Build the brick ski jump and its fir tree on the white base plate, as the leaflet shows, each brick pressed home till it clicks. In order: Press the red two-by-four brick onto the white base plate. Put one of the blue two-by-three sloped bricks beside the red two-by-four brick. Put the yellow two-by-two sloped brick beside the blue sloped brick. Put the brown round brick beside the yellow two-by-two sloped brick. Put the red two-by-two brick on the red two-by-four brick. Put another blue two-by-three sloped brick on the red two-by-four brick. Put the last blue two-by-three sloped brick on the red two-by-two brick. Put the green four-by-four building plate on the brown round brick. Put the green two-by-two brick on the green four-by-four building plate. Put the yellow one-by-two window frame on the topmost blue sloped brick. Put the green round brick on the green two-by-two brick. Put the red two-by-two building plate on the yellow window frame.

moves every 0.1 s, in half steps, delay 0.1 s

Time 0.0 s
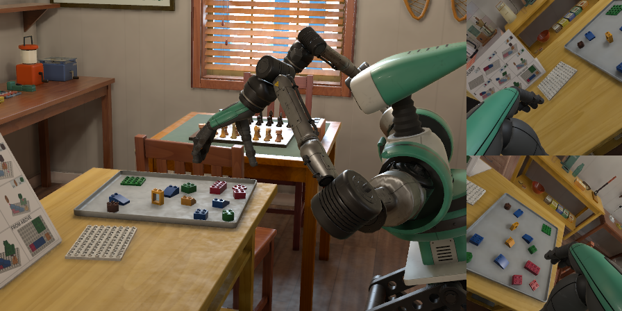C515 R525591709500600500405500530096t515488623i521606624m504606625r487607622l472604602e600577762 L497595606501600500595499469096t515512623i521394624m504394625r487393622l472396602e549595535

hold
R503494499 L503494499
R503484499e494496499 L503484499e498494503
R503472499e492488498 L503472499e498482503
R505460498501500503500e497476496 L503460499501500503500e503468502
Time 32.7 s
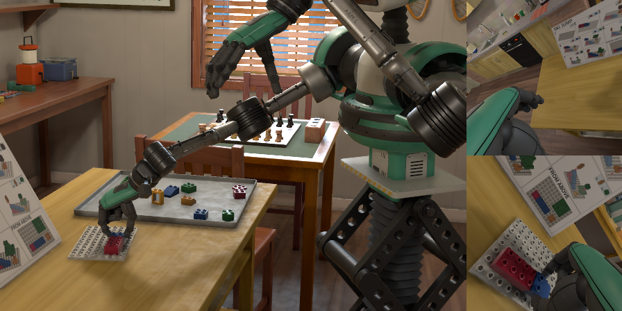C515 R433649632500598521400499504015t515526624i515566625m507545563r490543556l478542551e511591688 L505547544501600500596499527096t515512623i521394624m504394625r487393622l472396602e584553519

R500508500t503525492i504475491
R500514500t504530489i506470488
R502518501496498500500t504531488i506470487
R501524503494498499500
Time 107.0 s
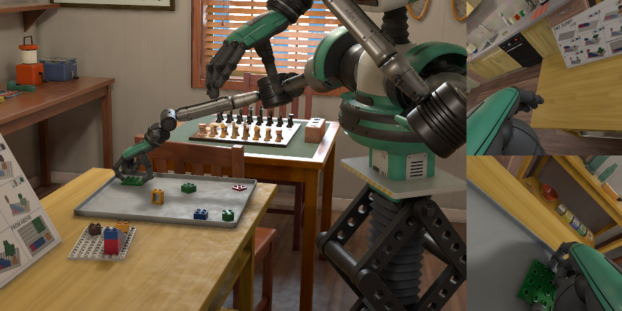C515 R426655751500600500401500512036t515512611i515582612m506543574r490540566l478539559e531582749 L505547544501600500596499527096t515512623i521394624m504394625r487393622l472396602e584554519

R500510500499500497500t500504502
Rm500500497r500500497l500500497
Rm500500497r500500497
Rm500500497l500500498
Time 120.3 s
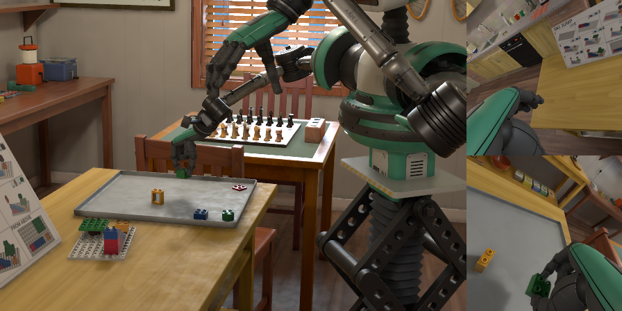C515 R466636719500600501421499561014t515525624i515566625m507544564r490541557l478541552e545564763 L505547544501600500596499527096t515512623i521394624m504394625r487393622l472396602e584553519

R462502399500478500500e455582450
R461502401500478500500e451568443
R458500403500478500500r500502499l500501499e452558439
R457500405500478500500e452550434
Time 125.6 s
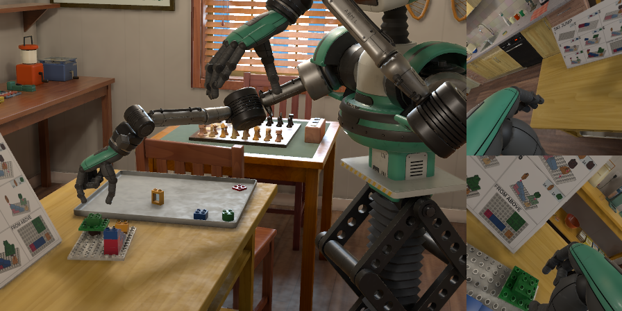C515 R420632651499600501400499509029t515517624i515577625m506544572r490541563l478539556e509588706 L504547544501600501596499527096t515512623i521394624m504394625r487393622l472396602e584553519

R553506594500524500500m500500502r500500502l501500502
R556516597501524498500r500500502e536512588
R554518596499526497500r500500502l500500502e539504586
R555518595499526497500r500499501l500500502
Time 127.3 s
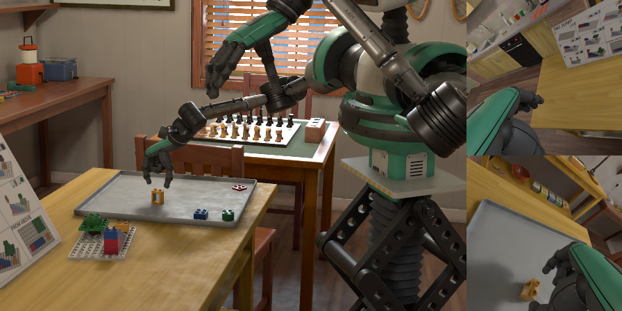C515 R450640703500600500415500553029t515516624i515577625m506544574r490540566l478539559e534586749 L505547544501600500596499527096t515512623i521394624m504394625r487393622l472396602e584553519

R500530500
R500536500t500502500i500498500
R500532500t500504500i500495500
R500522500e499502497
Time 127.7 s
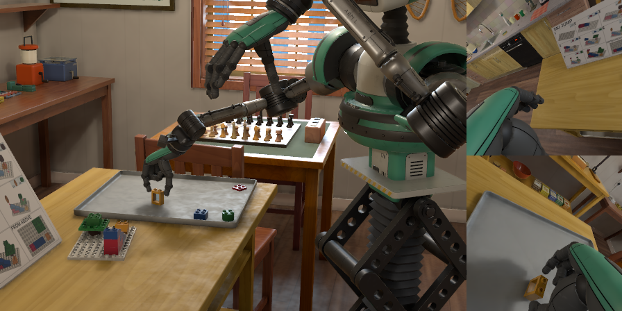C515 R450646703501600500415500553028t515517624i515576625m506544574r490540566l478539559e534588748 L504547544501600500596499527096t515512623i521394624m504394625r487393622l472396602e584553519

R500510500t500504500i500495500e498498499
R500502500i500496500e497498501
Rt500503500i500496500
Rt500503500i500496500
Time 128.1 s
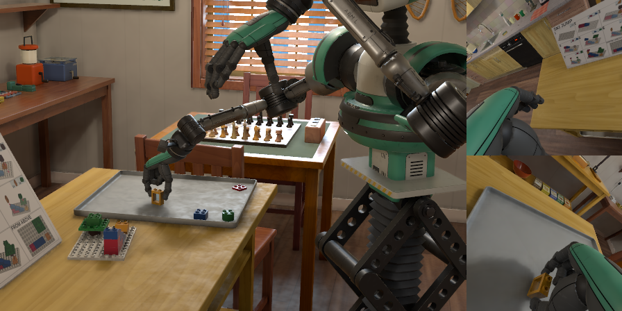C515 R450649703500600500415500553021t515522624i515571625m506544574r490540566l478539559e534588748 L505547544501600500596499527096t515512623i521394624m504394625r487393622l472396602e584553519

Rt500503500i500495500
Rt500503500i500495500
Rt500499500i500499500
Rt501508499i501492498m500500499r500500498l500500499
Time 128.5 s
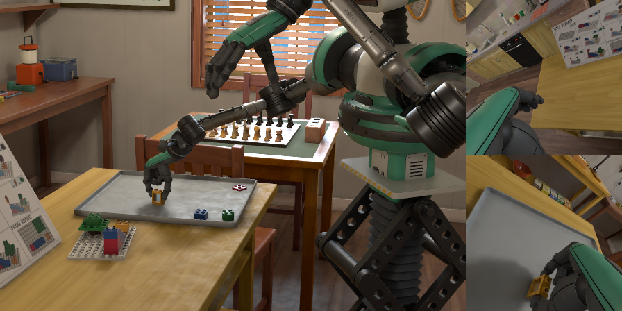C515 R450648703500600500415500553017t515523624i515568626m506544574r490540566l478539559e534588748 L505547544501600500596499527096t515512623i521394624m504394625r487393622l472396602e583554519

R500498500t501517496i502483495m500500497r500500497l500500497
R500490496t502523494i503479493r500500497l501500497
R498480487500498500500m500500497r500500497
R493474464500494500500t502523493i504478492m500500497r500500497l501501498
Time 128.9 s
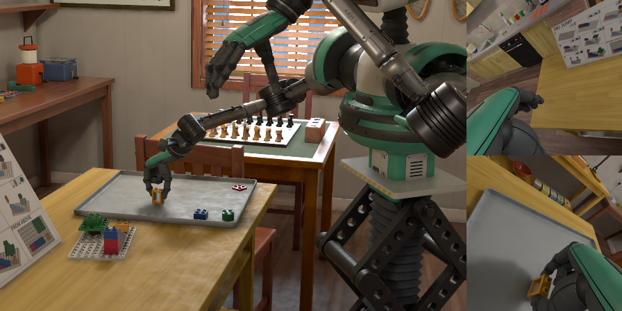C515 R450647702500600500415500553015t515525624i515566625m506544571r490540563l479539556e533588748 L504547544501600500596499527096t515512623i521394624m504394625r487393622l472396602e583554519

R487476436500490500500m500500497r500500497l501501498
R483480411501484498500m500500497r500500497l500500498
R479482397501482498500m500500497r500500497l500500498
R478482392500482500500
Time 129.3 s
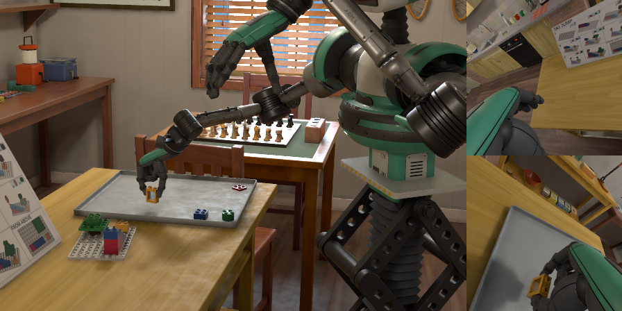C515 R447642688501600501411501545014t515526624i516566625m506544567r490540560l479540554e529591741 L505547544501600500596499527096t515512623i521394624m504394625r487393622l472396602e583554519

R477480393500482500500m500500497r500501498l500501498
R478482394500482500500e460504428
R479480393499482502500e461498426
R478480392499480502500m500501498r499501499l500501499e465496423
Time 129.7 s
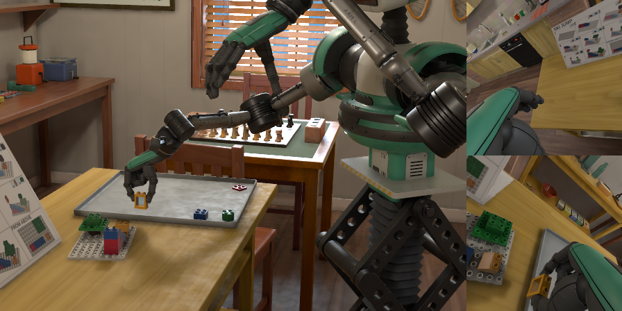C515 R442638665501600501406501533014t515526624i516566625m506544564r490541557l478541552e520595726 L504547544501600500596499527096t515512623i521394624m504394625r487393622l472396602e584553519

R479482393500480500500e467496420
R479482393500482500500e470490417
R479482393500482500500t503522493r500502499e474486415
R477480393499482502500e478480412
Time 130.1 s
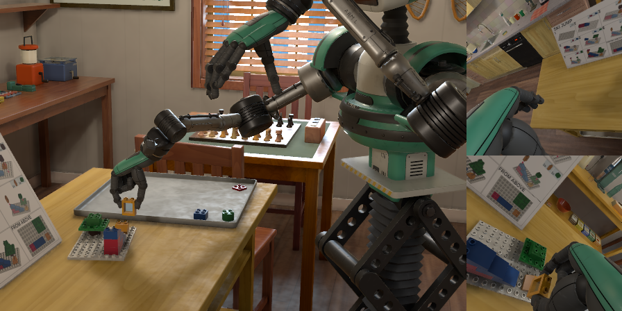C515 R438634642501600501402501519015t515526624i516566625m506545562r490542557l478542551e513593708 L504547544501600500596499527096t515512623i521394624m504394625r487393622l472396602e584553519

R478480394499482502500e482476412
R482482405500482500500
R486486419500486500500
R488490443499490502500
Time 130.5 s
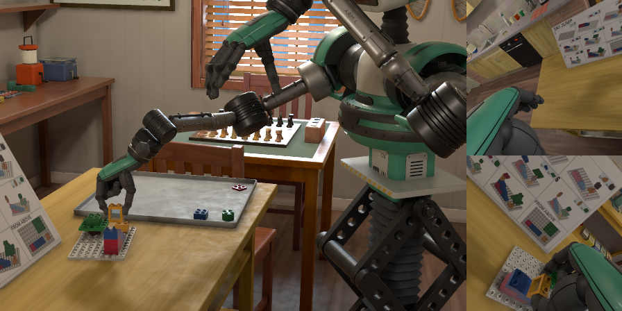C515 R433630618501600502400501505015t515526624i516566625m506545562r490543556l478542551e509586686 L504547544501600500596499527096t515512623i521394624m504394625r487393622l472396602e584553519

R492492466499494502500
R496496486
hold
hold
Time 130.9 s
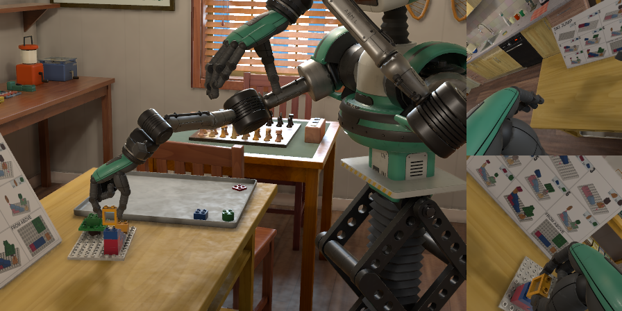C515 R432629614500600502400500503015t515526624i516566625m506545562r490543556l478542551e509584681 L505547544501600500596499527096t515512623i521394624m504394625r487393622l472396602e584553519

hold
R502504501
R502508501502502501500
R501512503
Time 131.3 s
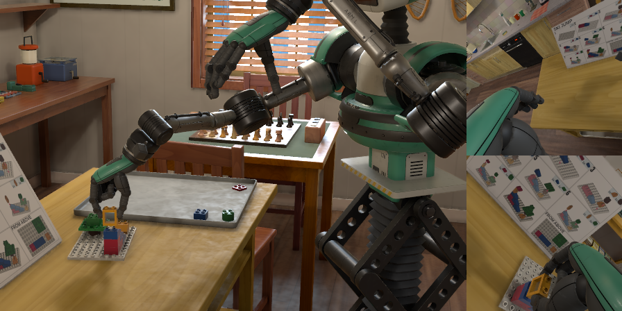C515 R432630614500600502400500503015t515526624i516566625m506545562r490543556l478542551e509585681 L505547544501600500596499527096t515512623i521394624m504394625r487393622l472396602e584553519

R502510501500502500500
R502508501
R500506500
hold
